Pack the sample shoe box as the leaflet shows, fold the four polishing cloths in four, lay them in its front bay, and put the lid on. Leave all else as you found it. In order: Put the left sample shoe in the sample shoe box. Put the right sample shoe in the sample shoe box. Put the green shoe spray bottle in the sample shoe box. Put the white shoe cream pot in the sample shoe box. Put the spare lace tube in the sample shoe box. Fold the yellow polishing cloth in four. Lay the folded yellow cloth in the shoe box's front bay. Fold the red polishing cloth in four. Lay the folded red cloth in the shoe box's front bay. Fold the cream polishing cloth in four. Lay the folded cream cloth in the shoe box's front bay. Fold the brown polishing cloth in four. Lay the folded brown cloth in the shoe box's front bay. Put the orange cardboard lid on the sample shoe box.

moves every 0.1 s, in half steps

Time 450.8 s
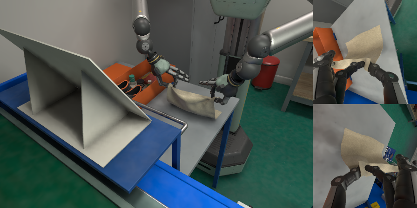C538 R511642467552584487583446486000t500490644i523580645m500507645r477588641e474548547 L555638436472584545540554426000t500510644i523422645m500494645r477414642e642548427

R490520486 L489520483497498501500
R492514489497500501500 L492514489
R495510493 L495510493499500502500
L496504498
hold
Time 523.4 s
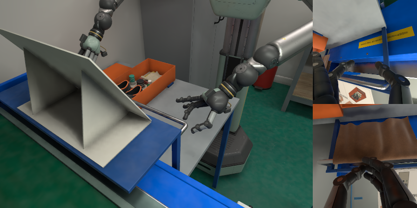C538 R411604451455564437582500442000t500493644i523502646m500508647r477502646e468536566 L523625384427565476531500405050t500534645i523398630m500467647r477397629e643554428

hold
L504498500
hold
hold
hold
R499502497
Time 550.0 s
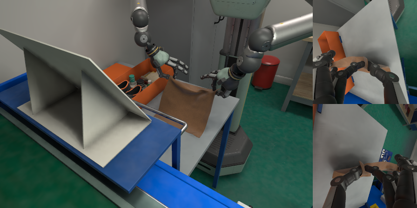C538 R513632475556582492581443483000t500489644i523577645m500505644r477578645e472543552 L558631442474582550543556429000t500510644i523423645m500494645r477423646e646551428

R525476529 L526476532m500509496
R525474529 L525474529
R525472529 L525472526
R524472528 L524470528
R524472528 L524472528
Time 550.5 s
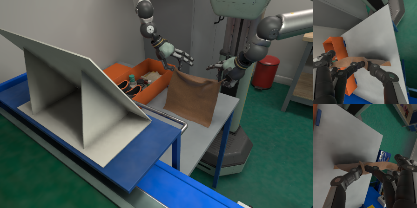C538 R519625483556582492581443483000t500489644i523577645m500506644r477578645e469540560 L565624450474582550543557430000t500510644i523423645m500494645r477423646e655550428

R524472528 L524472528m500510496
R525474531 L525472531501502498500
R525476531 L525476531e518484500
R525478531e494494520 L525478531t500494498e521486502
R524480533e494490520 L525480534
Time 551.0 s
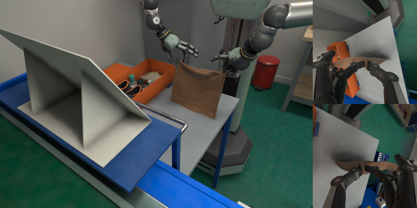C538 R526618490556582492581443483000t500489644i523577645m500506644r477578645e467539567 L571618458475582551543556429000t500510644i523423645m500494645r477423646e662547428

R525480534 L525480534
R527484534 L525482534t500493497
R527482534 L525482534
R525484534 L527484534
R525486534 L525486534
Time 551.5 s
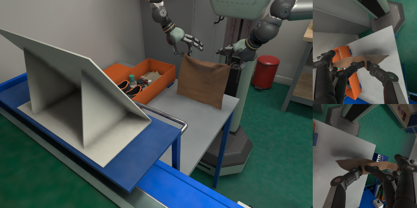C538 R532614499556582492581443483000t500489644i523577645m500505644r477578645e466538574 L578613467475583550543556429000t500510644i523423645m500494645r477423646e670546429

R525488531 L525486531
R520490526 L520490526
R514492521 L514494521
R509494514 L509496514
hold
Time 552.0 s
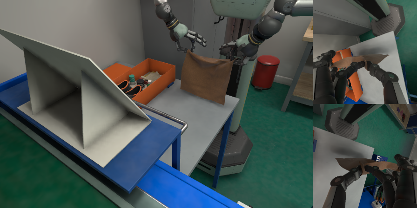C538 R536612505556582492580443483000t500489644i523577645m500506644r477578645e466538578 L582611472475582551543557429000t500509644i523423645m500494645r477423646e674546431

hold
L502498501
hold
hold
hold
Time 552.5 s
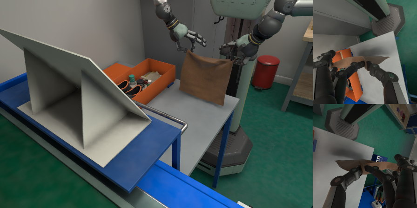C538 R536612504556582493580443483000t500489644i523577645m500505644r477578645e466538578 L582611472475582551543557429000t500509644i523423645m500494645r477423646e674545431

hold
hold
R499500502 L499500502
hold
hold
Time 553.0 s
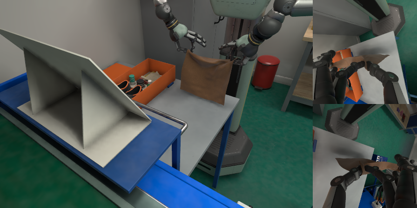C538 R536612504557582493580443483000t500489644i523577645m500505644r477578645e466538578 L582611472475582551543557429000t500509644i523423645m500494645r477423646e674546431

hold
hold
hold
hold
hold
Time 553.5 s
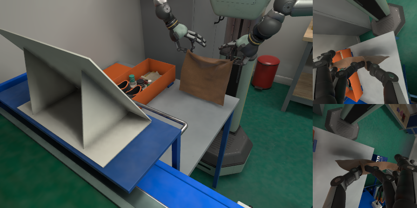C538 R536612504557582493580443483000t500489644i523577645m500505644r477578645e466538578 L582611472475582551543557429000t500509644i523423645m500494645r477423646e674546431

hold
hold
hold
hold
hold
R502506501 L500504500
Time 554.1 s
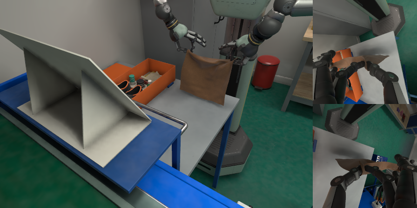C538 R536612504557582493580443483000t500489644i523577645m500505644r477578645e466538578 L582611472475582551543557429000t500509644i523423645m500494645r477423646e674546431

R501514498 L499510497
R498520495 L498514495502500501500
R494524490 L494516490
R490524486 L490516486
R486520479 L485516481
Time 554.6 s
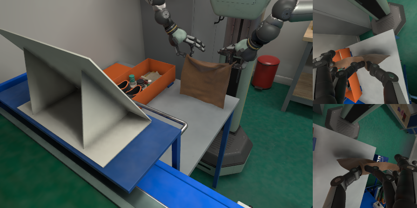C538 R534618502557582493580443483000t500489644i523577645m500505644r477578645e466540575 L580615469475582552542557430000t500509644i523423645m500494645r477423646e672547430

R483516476e500496473 L483514476
R483514473e505496473 L481512472
R479510471499500502500 L479510471
R480508474496500503500 L480508474497500501500
R479504471 L479506471496500503500
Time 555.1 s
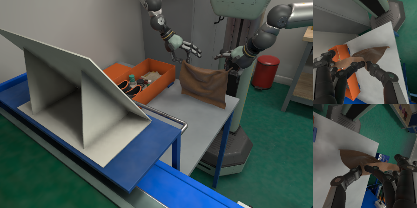C538 R529622494556582492581443483000t500489644i523577645m500505644r477578645e467540570 L574619461474582551542557430000t500509644i523423645m500494645r477423646e666548429

R479506471 L479506471496498503500
R481506472498500504500 L481506472496498503500
R481508472496500503500 L481508472
R481508472 L480510474497500501500
R482512475497500501500 L482512475496500503500
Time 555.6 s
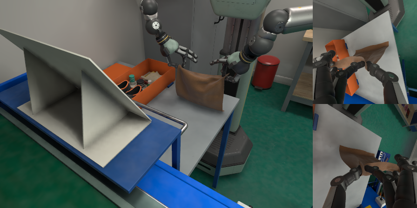C538 R523624486555583490581444484000t500489644i523577645m500505644r477578645e468541564 L569622453473583549542556429000t500509644i523423645m500494645r477423646e661549428

R483516477496500503500 L483514477
R483518477 L483518477
R483520477 L484520478497500501500e472500497
R485522476499502502500 L485522476496500503500e475498496
R484522478496502503500 L483522476e473506500
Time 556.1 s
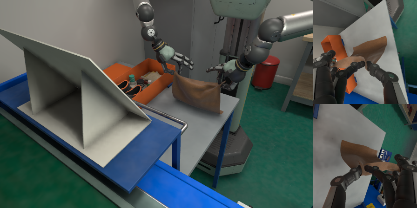C538 R518630478554583489582445485000t500489644i523577645m500505644r477578645e470543558 L564627446472583548541556428000t500509644i523423645m500494645r477423646e655550427

R484522478496500503500 L483522477497500501500e469508499
R484524478 L484524478497500501500
R486524479499500502500 L484524478
R484522478 L484522478497498501500
R484522478 L486522479
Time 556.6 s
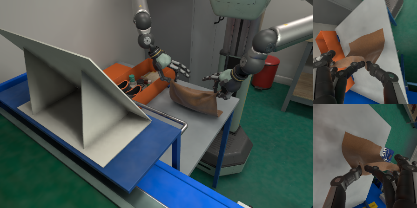C538 R513637472553584488583446486000t500489644i523577645m500505644r477578645e472546552 L558634439471584547540555427000t500509644i523423645m500494645r477423646e648552427

R484522478 L486524479499500502500
R486522479497500501500 L485524481
R487522482e513506471 L487522482497500501500
R489520483 L488518485
R492514489499500502500 L492514489
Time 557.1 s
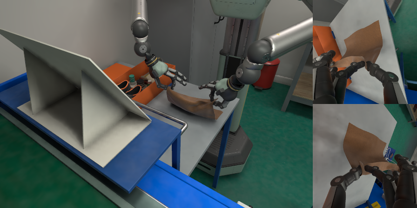C538 R509643466553584487583446487000t500489644i523577645m500505644r477578645e475548545 L554641433470584546540555426000t500509644i523423645m500494645r477423646e641554428

R495510493 L495510493
R497504496 L497504496
hold
hold
hold
hold
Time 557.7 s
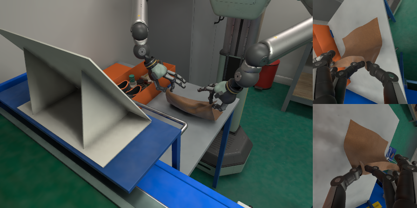C538 R508645465552584487583446487000t500489644i523577645m500506644r477578645e476549543 L553642432470584546540554426000t500509644i523423645m500494645r477423646e639554429

R501504503 L503506504
R500510504 L503514504
R502516505501502498500 L502520505
R503518508 L503522508501500498500
R507518513503500499500 L507522513
